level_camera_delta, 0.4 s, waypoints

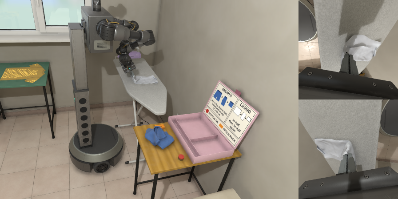R -73 878 1810, 35 88 33, -85 45 -27, 2. L -103 878 1907, 47 88 -6, 86 -44 27, 2. Base. Camera 1049, 5 53 85, 100 -9 0

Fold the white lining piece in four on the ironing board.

R460546487497500510499 L459546487497500509498 B500500501
